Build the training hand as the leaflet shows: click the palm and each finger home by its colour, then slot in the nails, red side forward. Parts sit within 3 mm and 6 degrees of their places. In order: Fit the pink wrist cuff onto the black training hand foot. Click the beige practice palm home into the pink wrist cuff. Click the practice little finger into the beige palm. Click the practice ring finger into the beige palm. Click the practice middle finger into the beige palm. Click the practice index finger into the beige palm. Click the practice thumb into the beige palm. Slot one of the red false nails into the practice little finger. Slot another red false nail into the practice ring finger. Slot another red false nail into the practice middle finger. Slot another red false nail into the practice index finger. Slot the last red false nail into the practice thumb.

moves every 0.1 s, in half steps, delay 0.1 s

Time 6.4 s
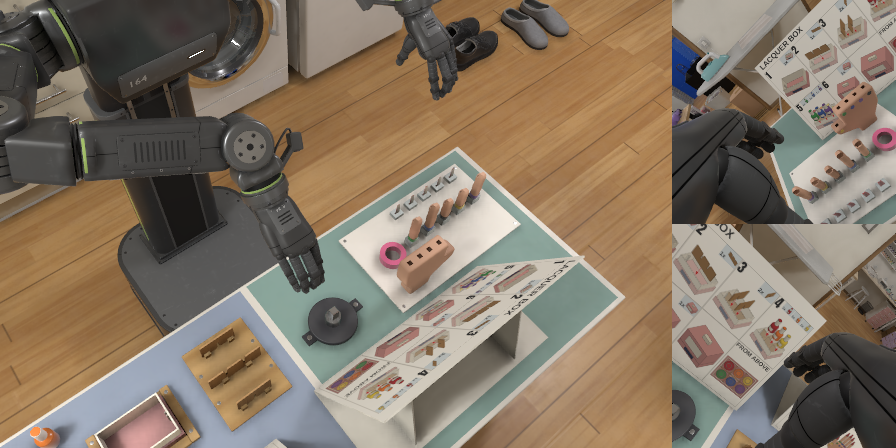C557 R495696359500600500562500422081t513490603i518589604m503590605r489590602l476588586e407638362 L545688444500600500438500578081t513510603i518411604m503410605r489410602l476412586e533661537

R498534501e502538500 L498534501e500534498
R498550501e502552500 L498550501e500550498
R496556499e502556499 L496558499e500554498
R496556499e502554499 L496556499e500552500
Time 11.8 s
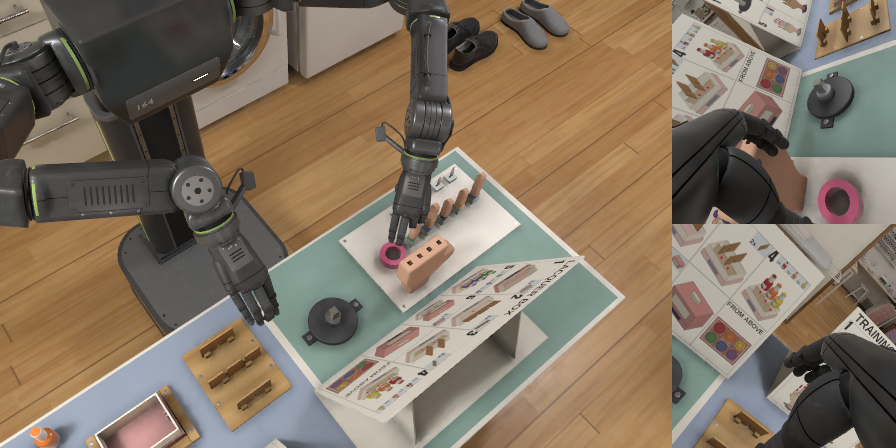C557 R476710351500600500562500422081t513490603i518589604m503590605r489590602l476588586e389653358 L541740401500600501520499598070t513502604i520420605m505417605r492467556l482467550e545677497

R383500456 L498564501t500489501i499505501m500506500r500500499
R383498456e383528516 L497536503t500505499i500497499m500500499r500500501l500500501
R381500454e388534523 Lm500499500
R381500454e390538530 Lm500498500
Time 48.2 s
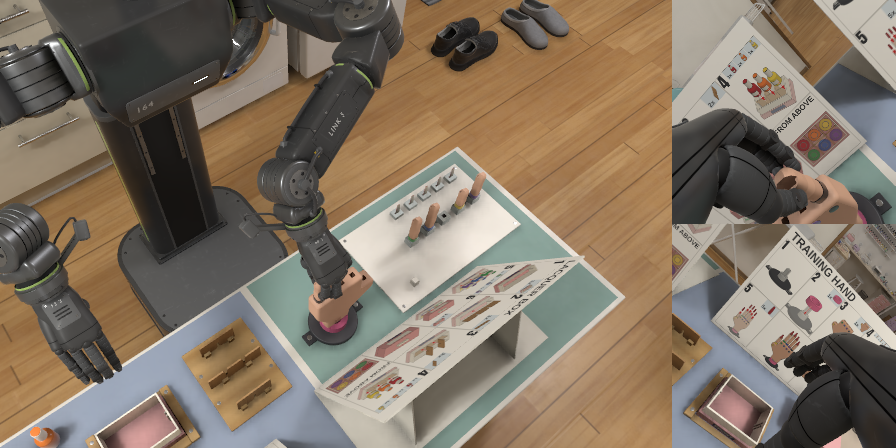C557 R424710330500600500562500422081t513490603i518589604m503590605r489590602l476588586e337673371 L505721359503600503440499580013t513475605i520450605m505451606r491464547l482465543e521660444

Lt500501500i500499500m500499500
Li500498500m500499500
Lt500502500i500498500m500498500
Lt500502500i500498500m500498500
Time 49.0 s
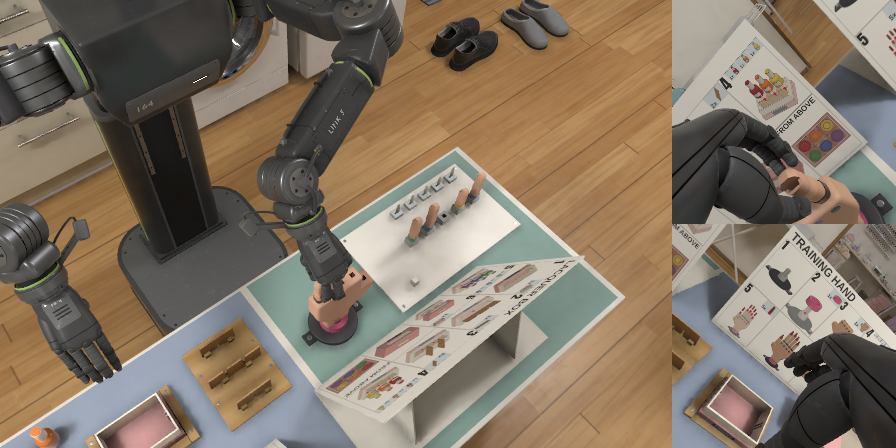C557 R424710330500600500562500422081t513490603i518589604m503590605r489590602l476588586e337673371 L505720359503600503440499580029t512483605i520441605m505440606r491465548l481465544e521660444

Lm500499500l501502504
Lr500502503l500500502
L501494502r500501503l500500501
L503476505r500500502l500500501
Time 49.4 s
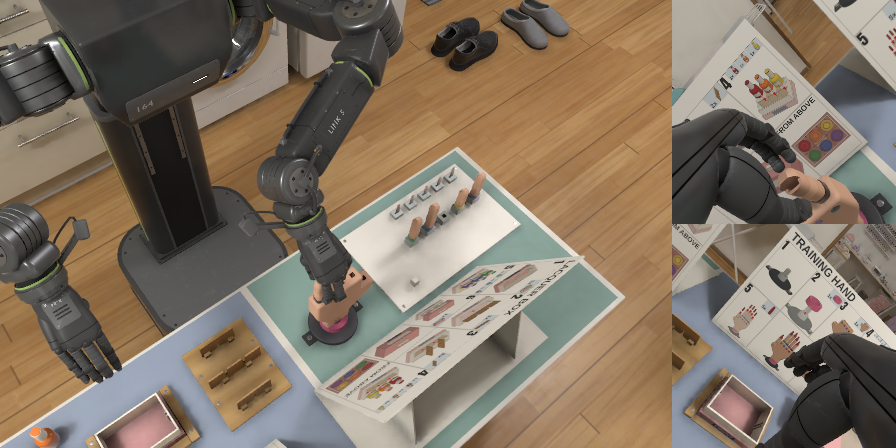C557 R424710330500600500562500422081t513490603i518589604m503590605r489590602l476588586e337673371 L504720359503600503440499580033t512483605i520438605m505438606r491467553l482467548e521660444

L508456510l501501502
L521452523r500499501l500500501
L537460537l500500501
L559482557r500500501
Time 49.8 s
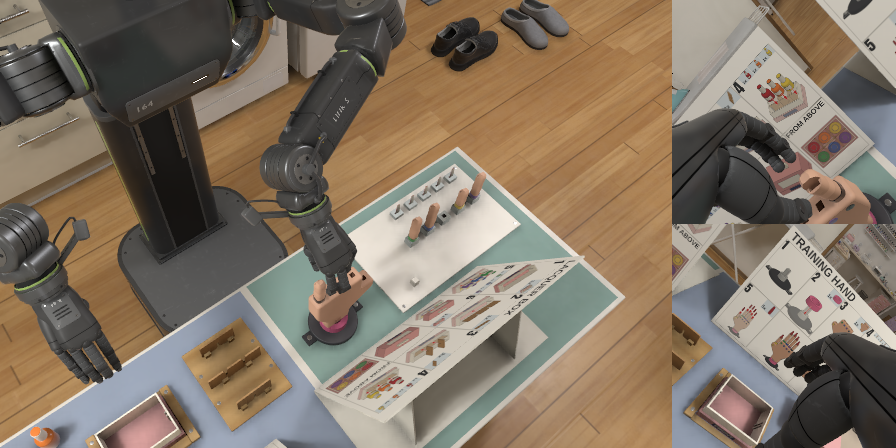C557 R424710330500600500562500422081t513490603i518589604m503590605r489590602l476588586e337673371 L507713361503600503440499580033t512483605i520438605m505438606r492466555l482467550e522657447

L575502573500500502500e553498574
L587516584500498502500e558506587
L590522589e556512593
L592524591e553518599
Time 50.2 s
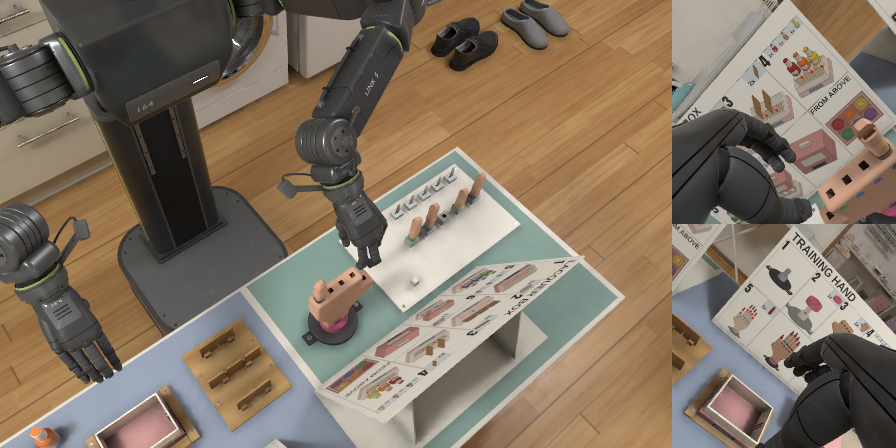C557 R424710330500600500562500422081t513490603i518589604m503590605r489590602l476588586e337674371 L520714373502600502440500580033t512483605i520438605m505438606r492466555l482467550e531657459

L592524591500500500500e546520601
L594524592e540526602
L594524592500498502500e532526602
L594524592500498502500e524528598
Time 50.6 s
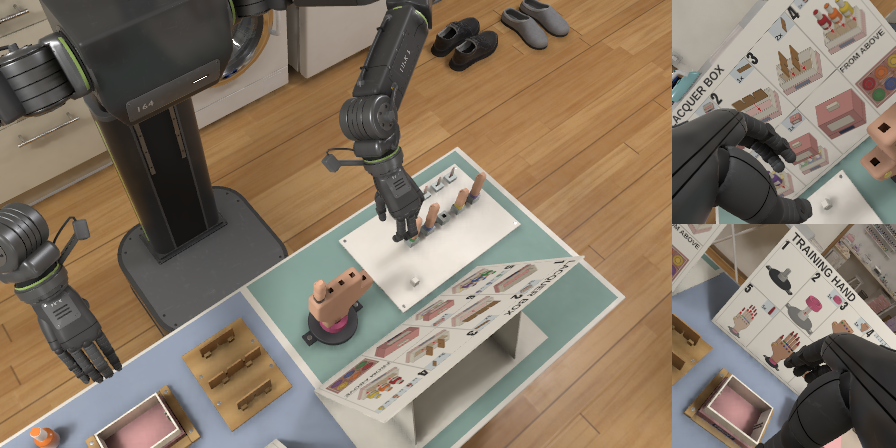C557 R424710330500600500562500422081t513490603i518589604m503590605r489590602l476588586e337674371 L536718389502600502440500580033t512483605i520438605m505438606r492466555l482467550e539660477

L592524591e518528599
L592524591e512532597
L592524591e505530592
L592524589500498500500e500530586
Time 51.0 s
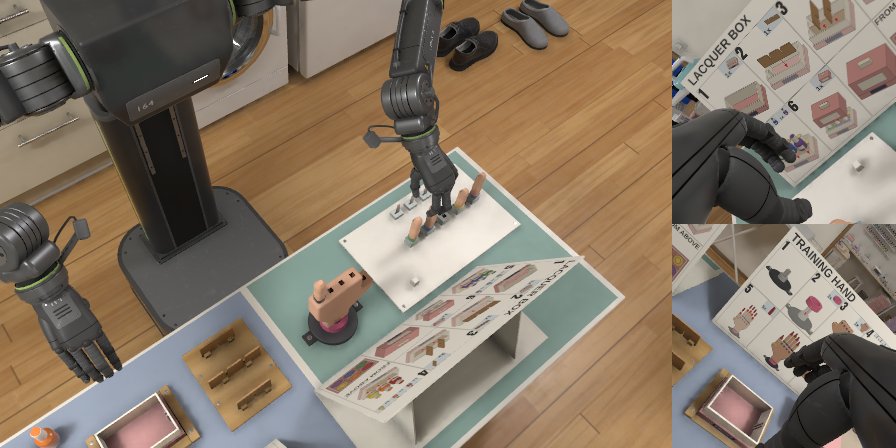C557 R424710330500600500562500422081t513490603i518589604m503590605r489590602l476588586e337673371 L553723405501600501439500579033t512483605i520438605m505438606r492466555l482467550e543665496

L592524589e496528579
L592524591498498500500
L592524591
L592524591
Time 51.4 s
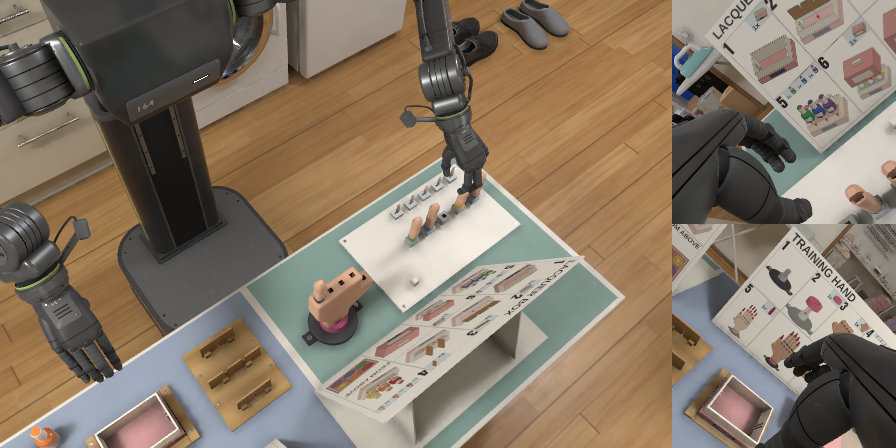C557 R424710330500600500562500422081t513490603i518589604m503590605r489590602l476588586e337673371 L569727420501600500439500579033t512483605i520438605m505438606r492466555l482467550e543671511

L591526587500498500500
L577548573
L559570557
L535578535500500500500
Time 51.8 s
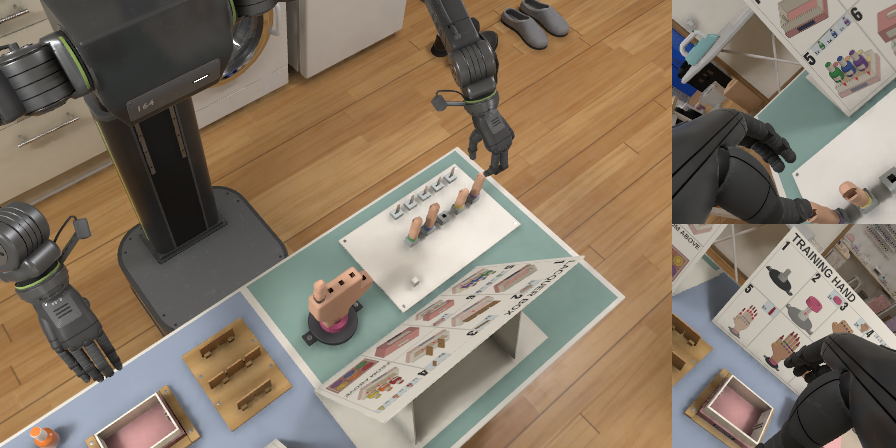C557 R424710330500600500562500422081t513490603i518589604m503590605r489590602l476588586e337673371 L584734435500600500438500579033t512483605i520438605m505438606r492466555l482467550e541676521

L516572518e502510492
L504560507
L499548504
L498530501
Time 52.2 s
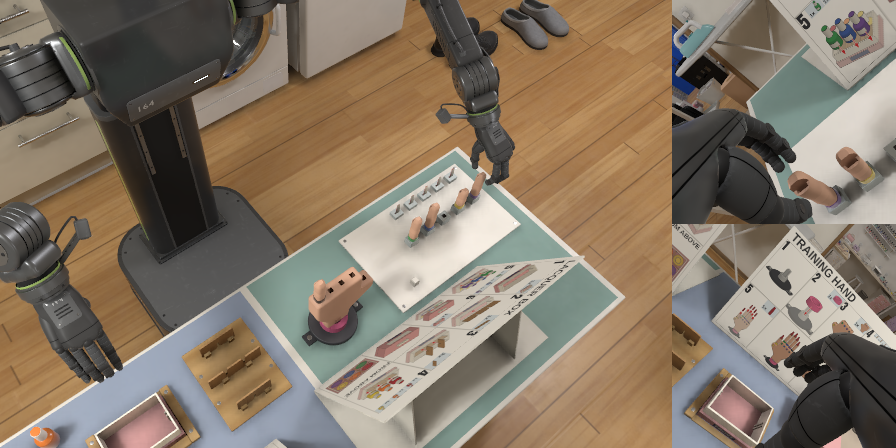C557 R424710330500600500562500422081t513490603i518589604m503590605r489590602l476588586e337674371 L588747438500600500438500579033t512483605i520438605m505438606r492466555l482467550e541679520

L498514501
hold
hold
hold
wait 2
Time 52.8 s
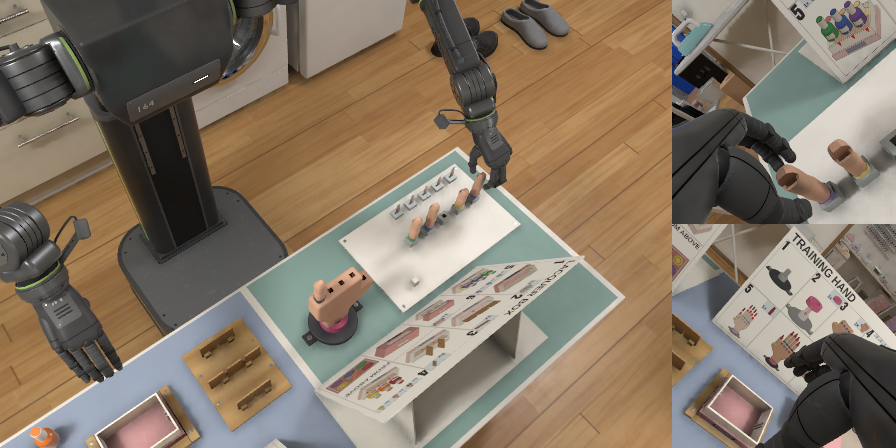C557 R424710330500600500562500422081t513490603i518589604m503590605r489590602l476588586e337674371 L587750438500600500438500579033t512483605i520438605m505438606r492466555l482467550e541679519

L496498499
hold
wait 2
Lt500496500i500503500m500504500
Lt500493500i500506500m500506500
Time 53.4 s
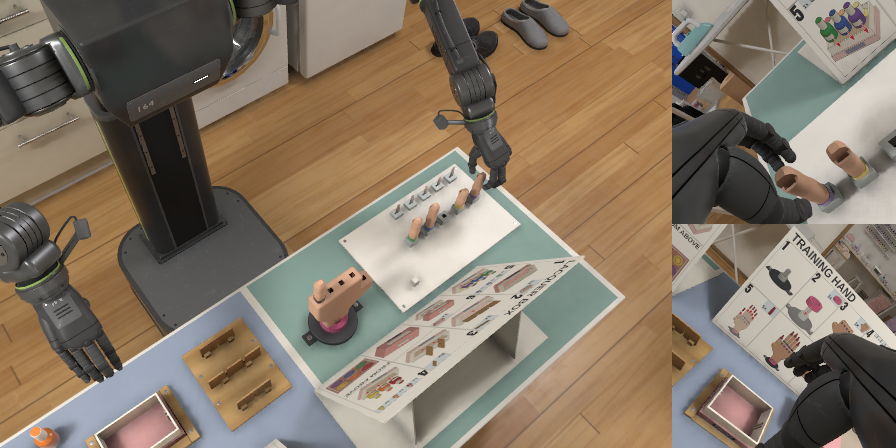C557 R424710330500600500562500422081t513490603i518589604m503590605r489590602l476588586e337674371 L587749438500600500438500579033t512483605i520438605m505438606r492466555l482467550e541679519

Lm500506500
Lt500494500i500506500m500506500
Lt500495500i500506500m500506500
Lt500494500i500506500m500506500
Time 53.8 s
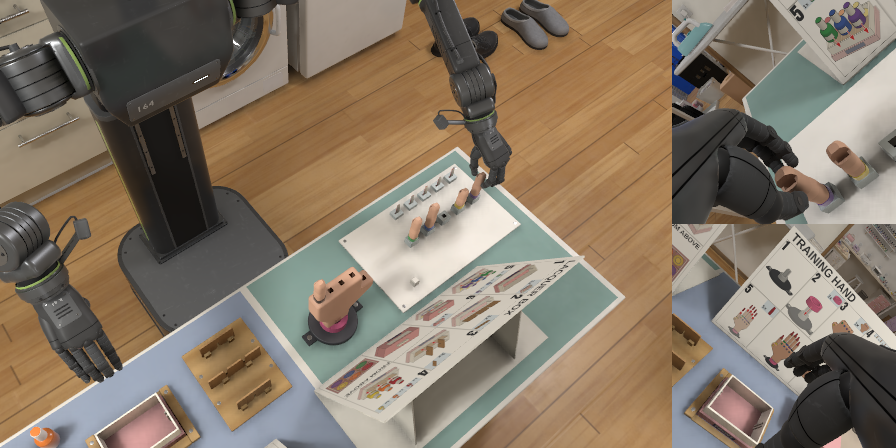C557 R424710330500600500562500422081t513490603i518589604m503590605r489590602l476588586e337674371 L587749438500600500438500579018t512476605i520446606m505446606r492466555l482467550e541679519

Lt500498500i499506500m500506500
Lt501494498i499503499m500503498
Lt501486495i499505498m500505497r500500498l501500498
Lt502479492i499507497m500507496
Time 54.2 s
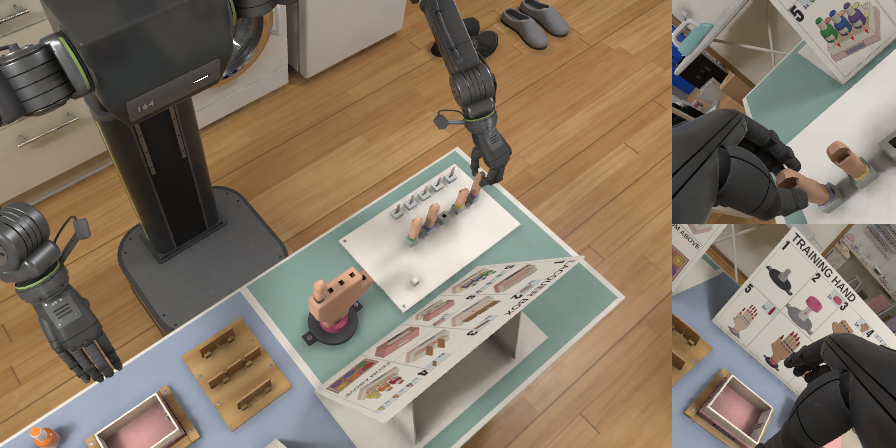C557 R424710330500600500562500422081t513490603i518589604m503590605r489590602l476588586e337674371 L587749437500600500438500579014t512476606i520449606m505449606r492466555l482467550e541679519

L498496501m499508496r500500497
L498478501t502481493i498510496m499510495l501500498
L498454501r500500498
L498422501m500510496r500500498l500500498
